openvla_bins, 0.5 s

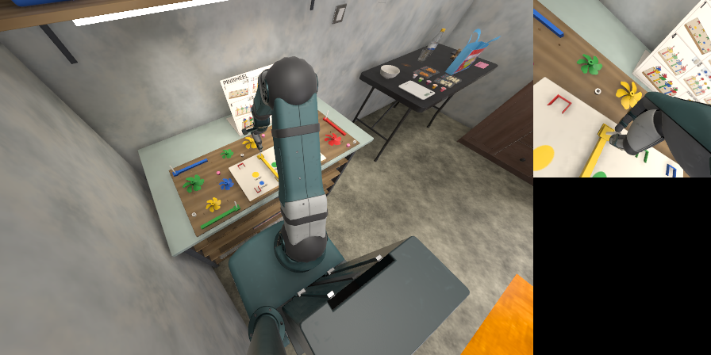R -33 -145 880, 20 78 59, -36 -50 79, 1, tips 16 34 124, 16 57 126, 6 44 67. Base. Camera 752, 0 -55 -84

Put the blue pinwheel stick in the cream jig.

128 128 128 128 128 128 28 128 125 128 127 132 127 128 128 132 128 128 128
